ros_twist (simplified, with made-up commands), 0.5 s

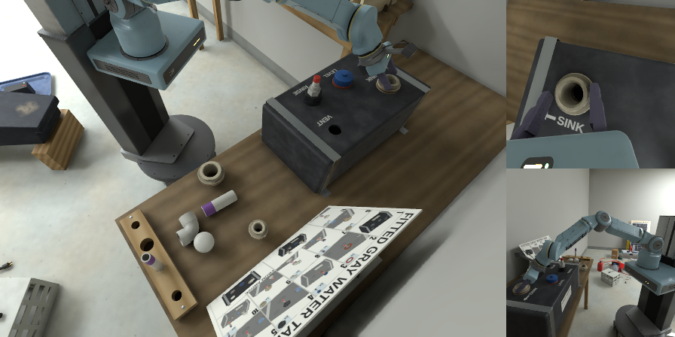R 858 42 198, 69 -6 -72, -9 -100 -1, 60. Camera 732 -648 729, -20 47 -86, 93 37 -1

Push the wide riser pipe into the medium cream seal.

twist: {linear: {x: -0.045, y: -0.067, z: 0.080}, angular: {x: 0.22, y: 0.03, z: -0.16}}
gripper: {position: 0.048}
